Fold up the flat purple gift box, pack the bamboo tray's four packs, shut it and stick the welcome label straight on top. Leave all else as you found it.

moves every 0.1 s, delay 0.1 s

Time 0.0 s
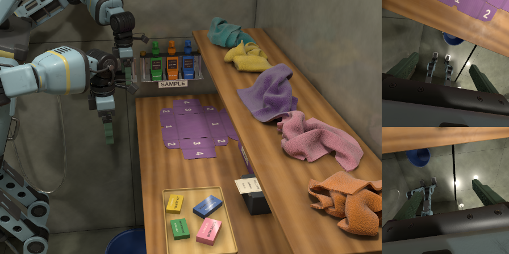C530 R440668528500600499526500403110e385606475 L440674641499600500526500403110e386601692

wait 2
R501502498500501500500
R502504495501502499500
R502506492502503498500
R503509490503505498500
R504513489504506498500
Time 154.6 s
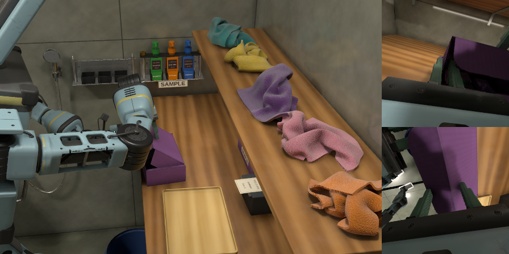C530 R465702572521598506595478524060e463656492 L459711599597495523523500403014e343694625

R502504501502500491500 L476498501496503508500
R504507501505500481493 L485494509491505514497
R506508501506501476500 L490489513489506516500
R507508501506501476495 L493489514489506517497
R506506502506500477500 L500488513489506518500
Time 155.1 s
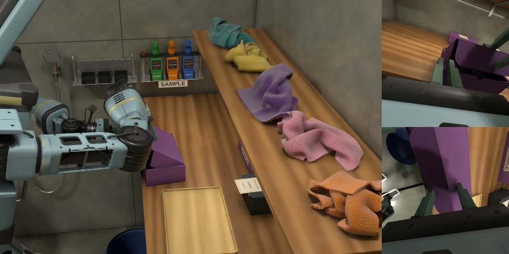C530 R466704572543590511587456522047e463657491 L447708601598514517518493402011e332683635

R505505501505500480497 L506488511489506518497e508460521
R503505501504500485500 L511489509489505516500e513464517
R500506500502500490497 L513490508489505516500
R498507499501500495500 L514493506489505516500
R497506499500500501497 L514494505490505516500
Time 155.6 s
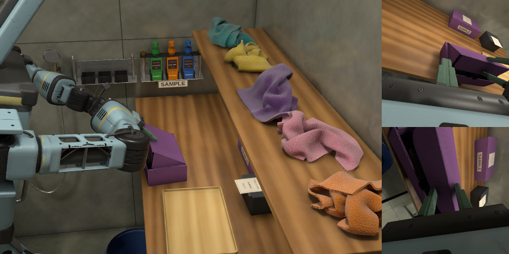C530 R467707572569570518568428517038e461659493 L450702607589545501512478403000e336663645

R497505499499500505494 L515495503490506516500e524470507
R497505499498500509500 L517496503489505516500e528469505
R496506499497500511500 L517497503489505516500
R498503499498500507500 L517498502490505516500
R499502500499500503500 L518499501489505517500e532493495
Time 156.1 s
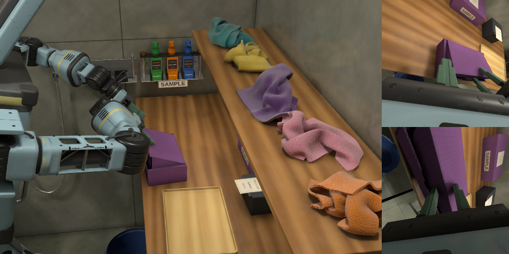C530 R466710572562577516574436519034e461660492 L459700609572567483512463408000e350648648

L519500500488506517500
L520501499488506517500
L520500499489506518500
L519501498489506517500
L512500499492503511500
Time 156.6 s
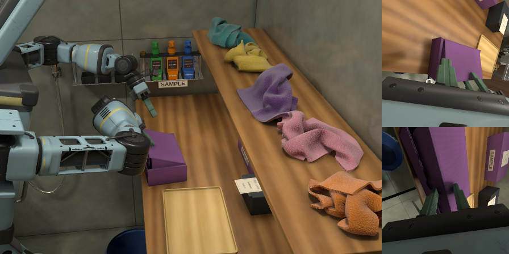C530 R465710572560578516576438519033e461661492 L469700610544581461517450415000e370647642

L504501500497501504500
hold
hold
hold
hold
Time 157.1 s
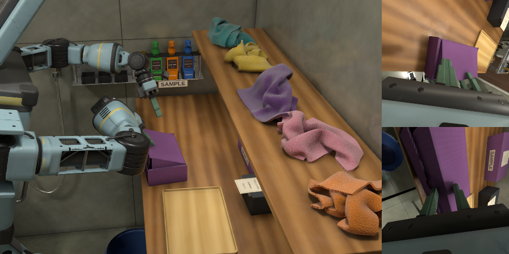C530 R465710572560578516576438520033e461661492 L472700610535581454519446418000e377648639

hold
hold
R498503498500500500505
R497505497500499502513e501499497
R496509497498499509500
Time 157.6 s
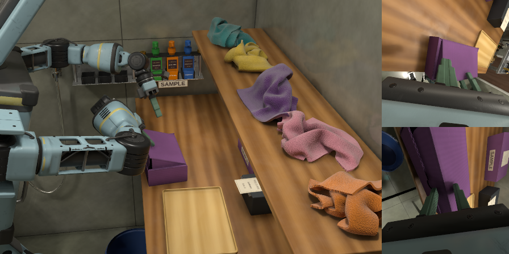C530 R465711571560579516576438520041e461661492 L472700610536581454519446418000e377648639

R496509499496499516504
R495513499495499519500
R495512499495500519500
R496511499496500516500
R497510499497500512500
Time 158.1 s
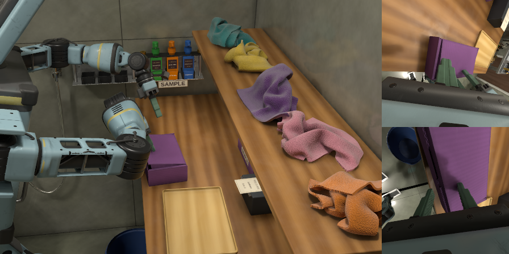C530 R462716571535593510590464524050e462662490 L473700610536581454519446418000e377648638

R498509499498500507500
R499508500
R500506500
R501500499
R504481497500500498500
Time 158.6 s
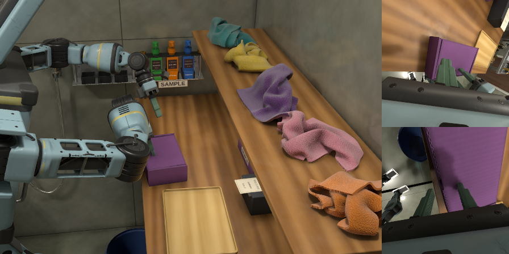C530 R462719570527596507593472525050e461664490 L472700610536581454519446418000e377648638

R511462495501500494500
R521460488503501488500e515477486
R531470479504502483493e517481477
R538482474504502481500e516488471
R540489472504502481493e514492468
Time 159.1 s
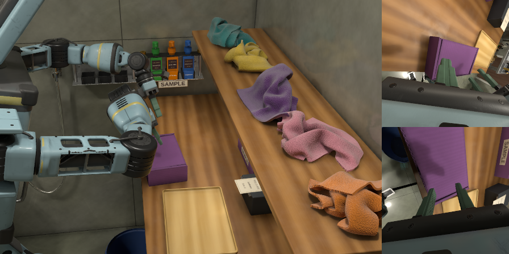C530 R473703563545588511586453522043e466656484 L472700610536581454519446418000e377648638

R541494471504502481500
R542496470504501480500
R541498470505501480500
R540499470505502481500
R540499469504502481500e504500469
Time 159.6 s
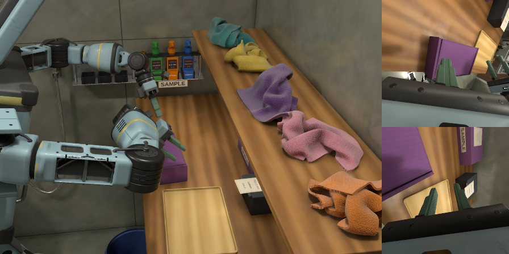C530 R495701547574565516564424514036e472654466 L473700610536581454519446418000e377648638

R540499468504502481497e503500469
R538500467504502480500e501503469
R536502466504502482500e499505471
R538505467503501488500e498502471
R539509473e498499476
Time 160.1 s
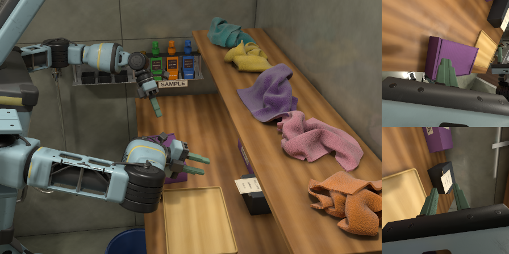C530 R515701530592536518535407506033e473655449 L472700610536581454519446418000e377648639

R538513486
R532516498
R519511502
hold
hold
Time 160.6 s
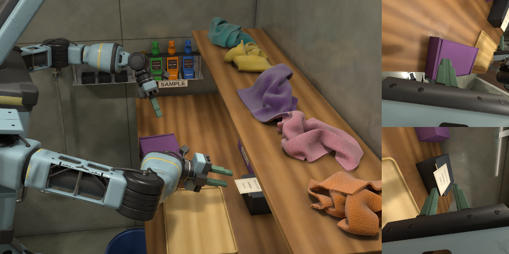C530 R531707525592534518534406506033e473657445 L473700610536581454519446418000e377648638

hold
R506509501
R513518502
R517520503
R517514504500499500500
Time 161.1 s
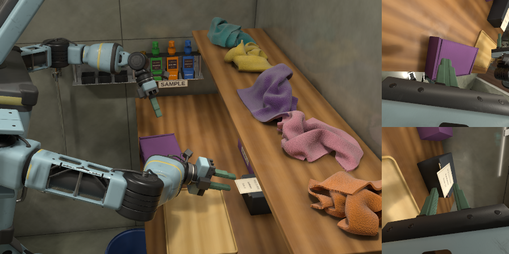C530 R535712525592535518534406506033e472659446 L473700610536581454519446418000e377648638

R516509503
R514505503e501499509
R508501502
hold
hold
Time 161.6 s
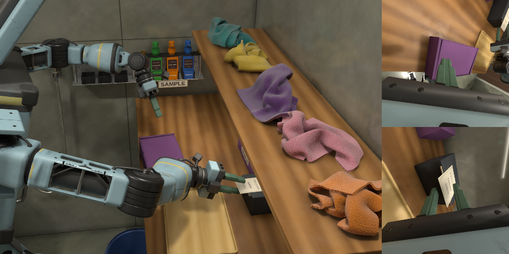C530 R541715527592535518534406507033e472660451 L473700610536581454519446418000e377648638

R500500500500500500493
hold
R500500500
R500500500500500500493
hold
R500500500500500500493
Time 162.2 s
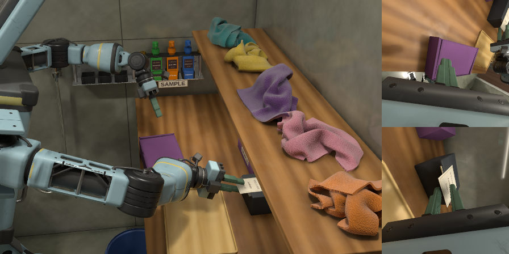C530 R541715526592535518534406507019e472660451 L473700610536581454519446418000e377648639

hold
R500500500500500500496
hold
R500500500500500500497
hold
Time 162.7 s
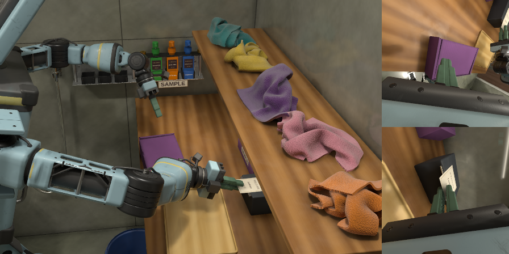C530 R541715526592534518534406507006e472660451 L473700610536581454519446418000e377648639

hold
R499504500
R497496499
R495487499
R492479498
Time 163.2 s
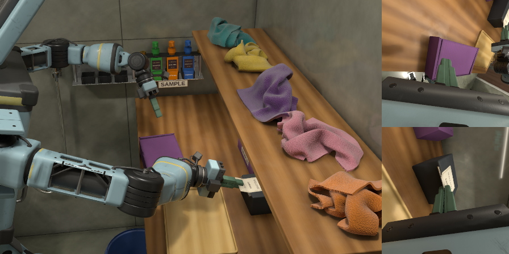C530 R541714526592534519533406507000e472660450 L473700610535581454519446418000e377648639

R488480497
R484484497
R485486497
R490492498
R497497499
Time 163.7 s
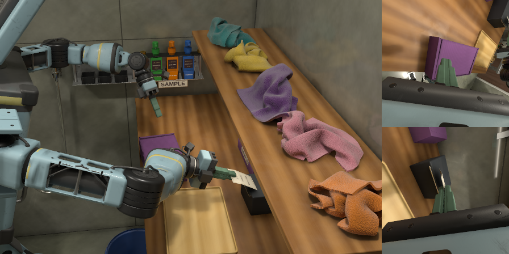C530 R534704525592534519534406507000e473655445 L473700610536581454519446418000e377648639

hold
hold
R483499512500499499500e501500510
R466497524500499498500e501502519
R458496530500499498500
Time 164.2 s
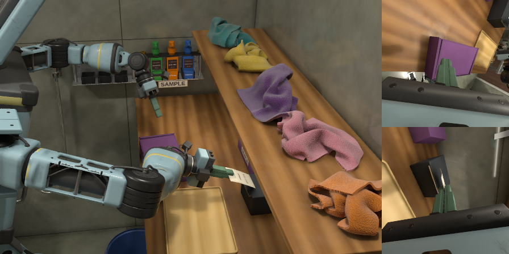C530 R531703526592534519533406507000e473655445 L473700610536581454519446418000e377648639

R459497529500499498500
R460498528
R460498528500499499500e496507530
R461498529501499498500e495506532
R462500530501499498500
